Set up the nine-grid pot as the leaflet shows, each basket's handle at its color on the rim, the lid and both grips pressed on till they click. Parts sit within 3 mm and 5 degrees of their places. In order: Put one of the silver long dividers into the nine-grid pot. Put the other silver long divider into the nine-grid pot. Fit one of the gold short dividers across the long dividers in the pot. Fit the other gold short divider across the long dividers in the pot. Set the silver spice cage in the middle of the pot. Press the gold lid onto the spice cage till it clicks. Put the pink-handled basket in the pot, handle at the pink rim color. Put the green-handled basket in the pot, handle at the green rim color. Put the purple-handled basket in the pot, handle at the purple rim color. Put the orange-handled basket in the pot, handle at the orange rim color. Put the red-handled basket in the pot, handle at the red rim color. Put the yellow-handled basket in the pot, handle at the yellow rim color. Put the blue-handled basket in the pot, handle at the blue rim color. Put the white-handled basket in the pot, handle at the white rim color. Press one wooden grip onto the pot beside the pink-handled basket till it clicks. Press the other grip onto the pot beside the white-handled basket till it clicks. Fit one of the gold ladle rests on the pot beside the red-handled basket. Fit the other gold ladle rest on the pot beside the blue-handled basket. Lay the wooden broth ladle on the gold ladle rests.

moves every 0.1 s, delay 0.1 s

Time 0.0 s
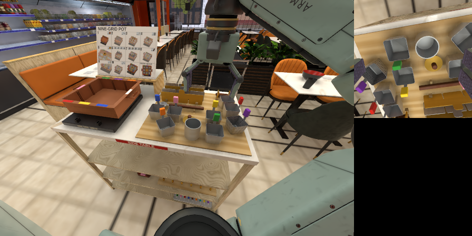C541 R526545330500600500407500536120e576527269

hold
B501502500
B505506501
B511513502
B516519503
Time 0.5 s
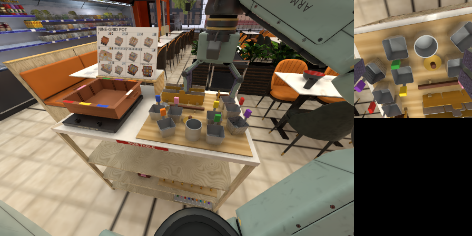C541 R526545330500600500407500536120e576527269

B520525504
B524530505
B527534505
B530537506
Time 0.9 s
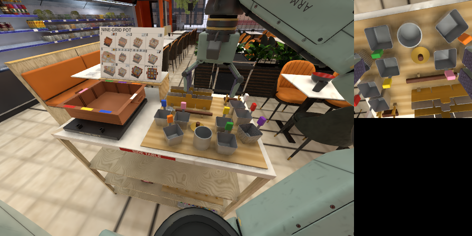C541 R526545330500600500407500536120e576527269

B532539506
B532540506
B532541506
B532540507
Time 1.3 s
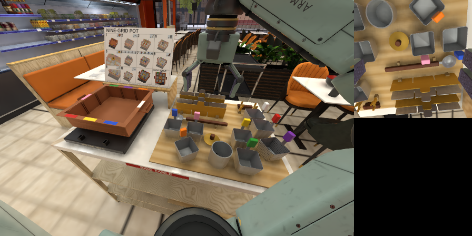C541 R526545330500600500407500536120e576527269

B530537506
B528534505
B525531505
B520526505
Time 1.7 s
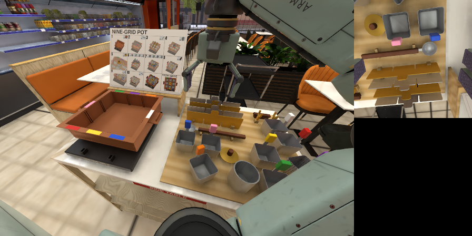C541 R526545330500600500407500536120e576527269

B516520503
B512514502
B507508501
hold
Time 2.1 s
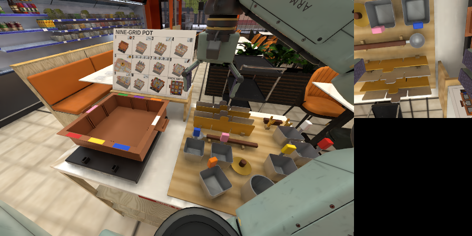C541 R526545330500600500407500536120e576527269

hold
hold
hold
hold
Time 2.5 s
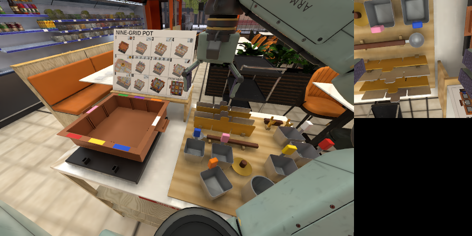C541 R526545330500600500407500536120e576527269

hold
R503497503501503501500
R507497509503508503460
R515509521503518504460
R524522533503527503460
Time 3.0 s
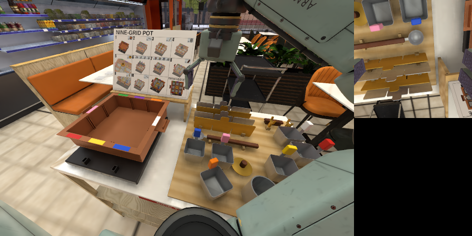C541 R528545333497600503411497545119e577528268

R530526540500532501460e504512513
R533524544497535499460e498509523
R534525546496537499460
R534525545498536499460
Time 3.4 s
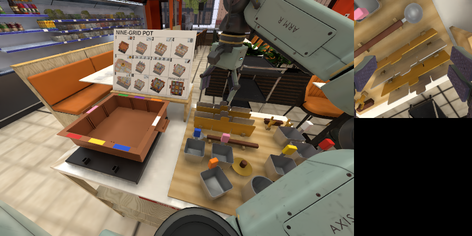C541 R541555351498600502443497582088e576531276

R535525546500537499460e496516530
R534525547500536499460e494519533
R533527545500535499466
R529525540500532498500
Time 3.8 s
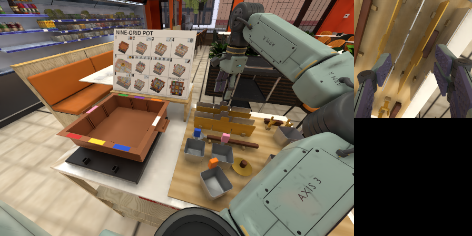C541 R556566371499600500494500600051e573537289

R521522529500523499500
R512518517501513499500
R506511508501507499500
R501503502501502499500
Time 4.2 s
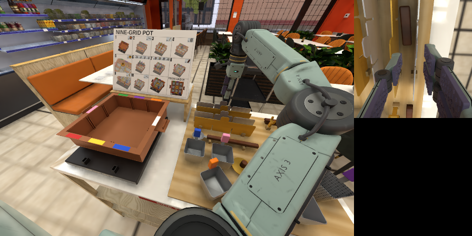C541 R564575381500600499524501597031e570541296

hold
R500499500
R500500500
R500507501
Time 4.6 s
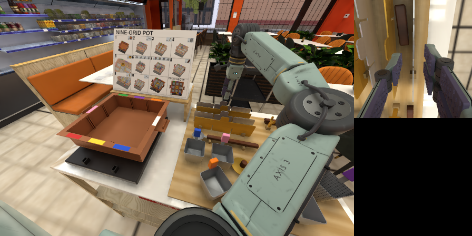C541 R564575382500600500525500597031e571541295

R500515501
R500522501
R500524500
R500524500
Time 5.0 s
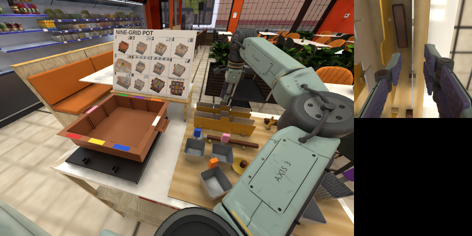C541 R564583382500600500525500597031e573544295

R500521500
R500515500
R500509500
R500505500
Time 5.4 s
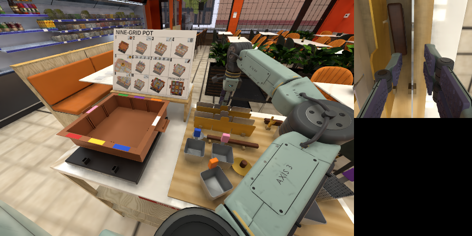C541 R564591382500600500525500597031e576547294

hold
R500500500
R500499500500500500470
hold
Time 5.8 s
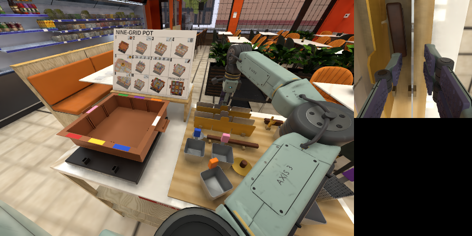C541 R564591382500600500525500597031e576548294

R500500500
hold
hold
hold
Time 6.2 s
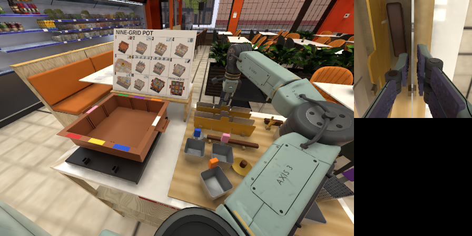C541 R564591382500600500525500597003e576548294

hold
hold
hold
hold
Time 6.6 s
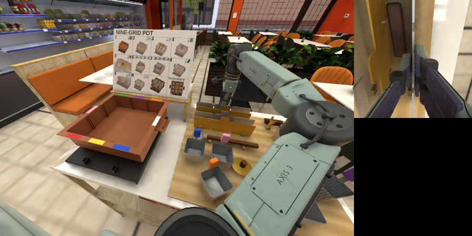C541 R564591382500600500525500597002e576548294

R500490500
R500479500
R499466497500498500500
R498456493500495500500
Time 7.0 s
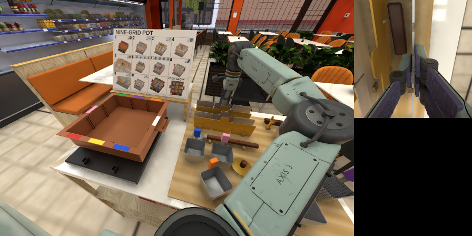C541 R564586382500600500524500597002e574544294

R496451487500490501500
R492451480500487501500
R484457475499486501500
R474463472498486501500
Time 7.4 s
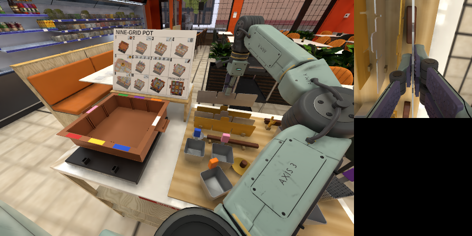C541 R561565375499600500509500600002e571536290

R465474474498490500500
R457482478498495500500
R450489484
R447494489500501501500
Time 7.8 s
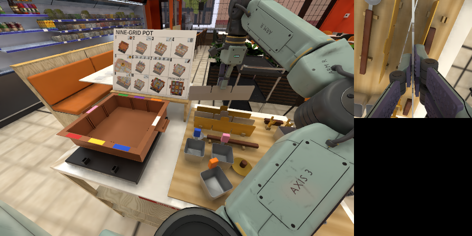C541 R545555365499600498496502600002e569530287

R446497493501504501500
R446499496501505501500e489498513
R446500497500505501500e487502518
R446500497500505501500e485501519
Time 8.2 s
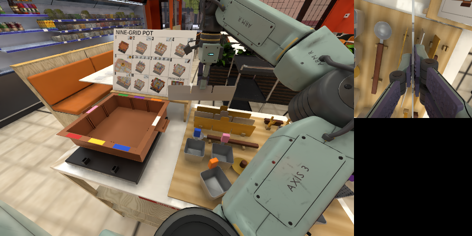C541 R522554362498600499501501600002e564529292

R447499496501505501500e483500519
R446498496501505501500e480500520
R446499496500504500500e476501521
R446499496500504500500e473501522
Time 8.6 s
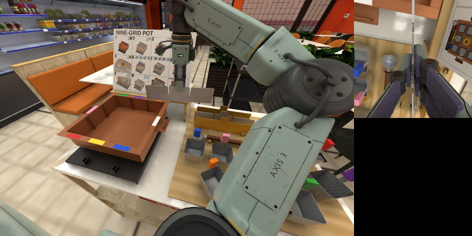C541 R498554360498600500509501600002e555528301

R447499496501505501500e472501521
R448499496501505501500e470501520
R447500496500505501500e467501520
R446501496500505501500e465502520
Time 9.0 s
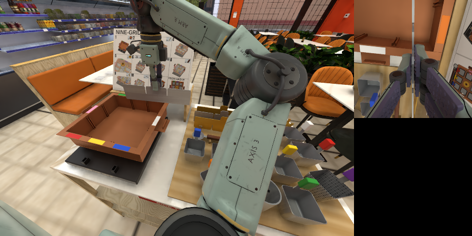C541 R475554358498600500516500599002e541529310

R446502496501505501500e464509522
R450503496501505501500e466509518
R461507497500503502500
R476508498500502502500
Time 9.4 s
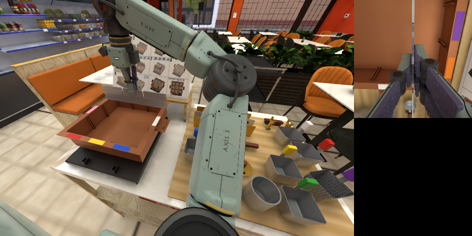C541 R452556356497600501524500597002e527532318

R489505499
hold
hold
hold
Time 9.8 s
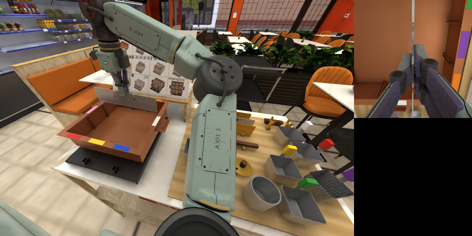C541 R448558356495600501525500597002e525532318

R500499500
hold
R500502500
R501505501
R502510501
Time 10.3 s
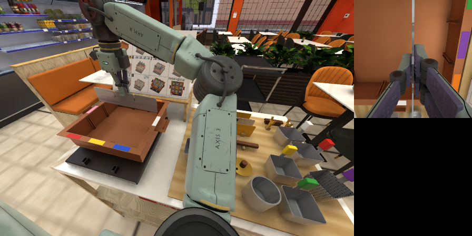C541 R448559356495600501525500597002e526533319

R503513499
R501518499500500498500
R498521501499500496500
R498524501499500496500
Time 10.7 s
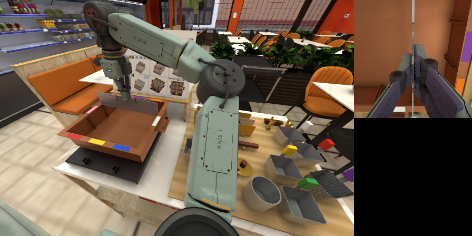C541 R448566356497600501525500597002e527536320

R498525500500500497500
R499523500500500499500
R500518500
R500513500
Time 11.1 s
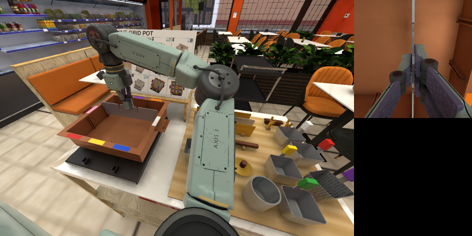C541 R447577357500600500525500597002e528539322

R500508500
R500503500
hold
hold
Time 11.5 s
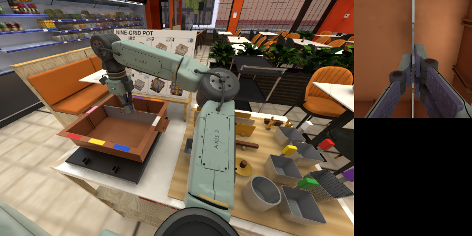C541 R447581357500600500525500597002e528540322

R500501500500500500510
R500501500500500500508
hold
hold
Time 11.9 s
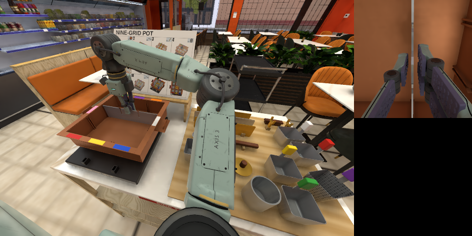C541 R447581357500600500525500597014e528541322

hold
hold
hold
hold
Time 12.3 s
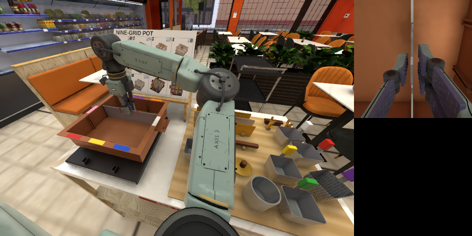C541 R447581357500600500525500597014e528541323

hold
R500490500
R501480500
R507471500
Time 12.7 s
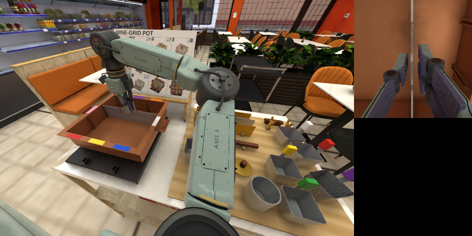C541 R447576357500600500525500597014e527539322

R515468501500500500516
R531474501
R544484501
R551494500
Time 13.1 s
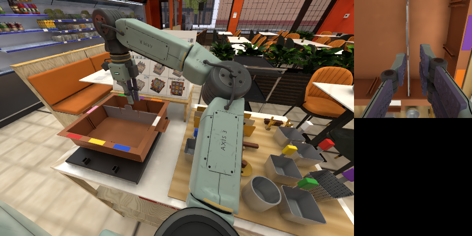C541 R460565357500600501525499597026e535535317

R552500500
R553504500
R552505499
R553504499499500499500
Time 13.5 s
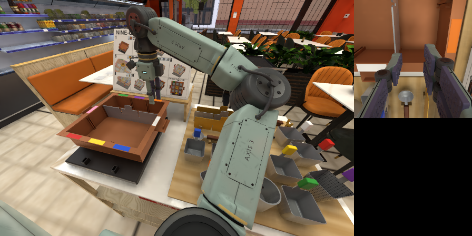C541 R483566357500600501525499597030e554538309

R551503500
R552504501
R552504500
R552504501
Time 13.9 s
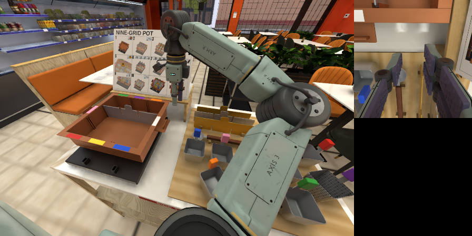C541 R506568357500600500525500597030e567542300

R552505501
R552505502e520499473
R553505503e518496472
R553504503
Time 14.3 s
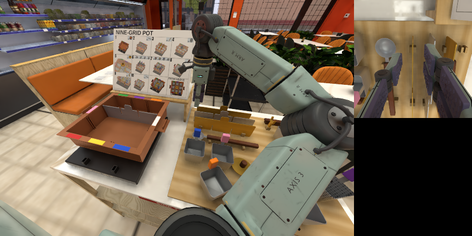C541 R530570358500600500525500597030e577544289

R551505504
R552506505e511502481
R548506504e507495481
R537508503e506499486
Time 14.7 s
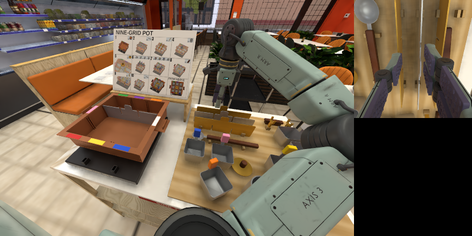C541 R552572360500600499525501597030e582545282

R524510503
R512507502
hold
hold
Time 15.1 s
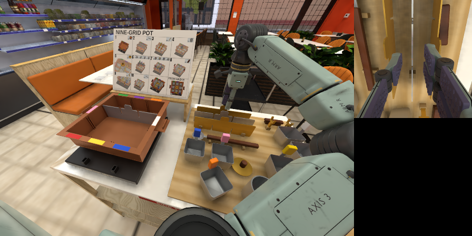C541 R559575360500600500525500597030e583546280

R499500500
R499502500
R500508500
R500515500
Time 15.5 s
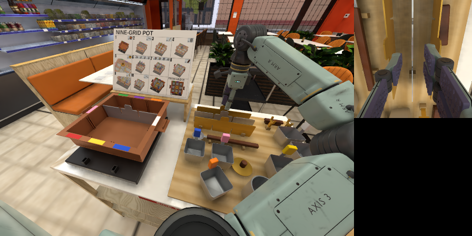C541 R559577360500600500525500597030e584547280

R500521500
R500524500
R499524499
R499521500
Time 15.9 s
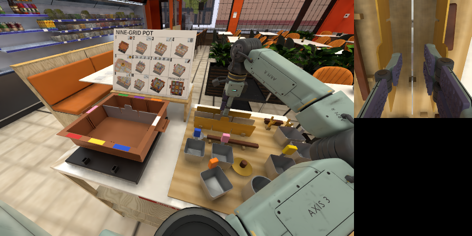C541 R558587360500600500525500597030e586552279

R500515500
R500510500
hold
R500502500
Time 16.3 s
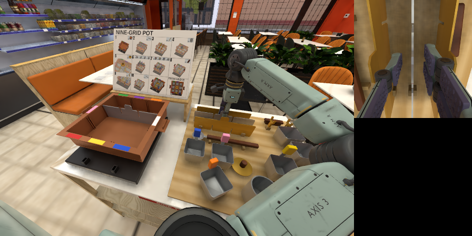C541 R558592360500600500525500597030e587554278

R500500500501500500470
hold
hold
hold
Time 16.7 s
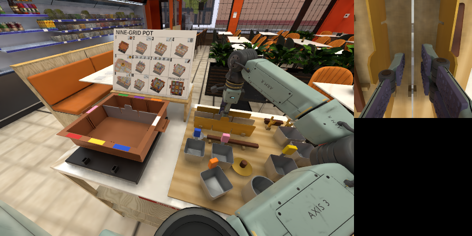C541 R558592360500600501525499597015e588554278

hold
hold
hold
hold
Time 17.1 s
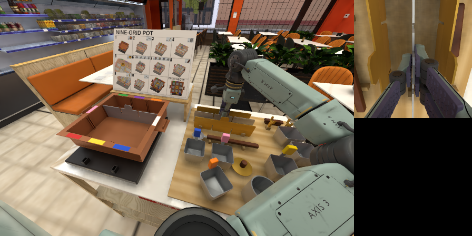C541 R558592360500600501525499597003e588554278

hold
hold
R500490500
R500479499
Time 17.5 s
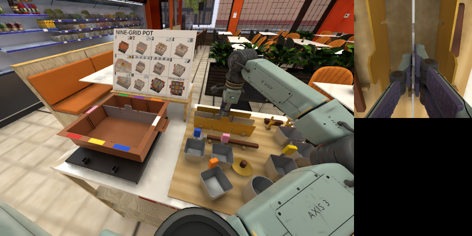C541 R558590360500600500525500597002e587553278

R497466496500497500500
R492457493501494499500
R483455489501492498500
R472457486502491499500
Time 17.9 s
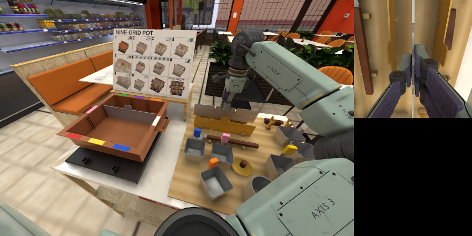C541 R555574357502600501518498598002e584545278

R461465487502493500500
R456473490501498501500
R451479491500500502500
R449484491500501503500
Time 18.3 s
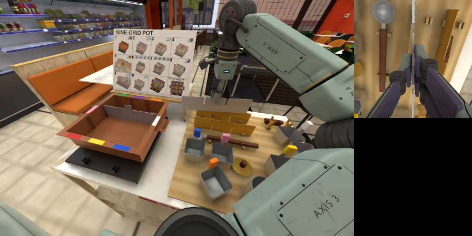C541 R536561352500600504512496599002e579538280

R447489490499502502500
R447493490499502501500
R446495489499502501500
R447496489499502501500e482497523
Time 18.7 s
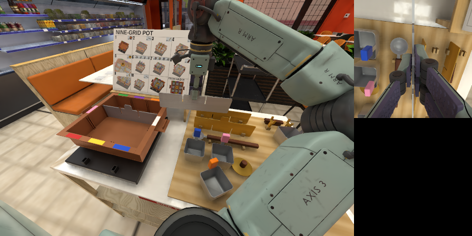C541 R512558348499600502515498599002e571531286

R448496490500502501500e480499526
R448497491500502501500e477499527
R447496490499502501500e473499528
R447496491499502501500e470501530
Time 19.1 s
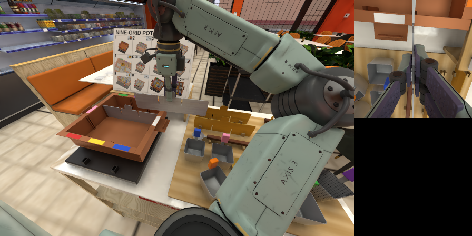C541 R490556343498600502518499598002e561531298

R446496491500502501500e466500529
R448496491500502500500e465497524
R447497490500502501500e461501526
R447498490500502501500e460500522
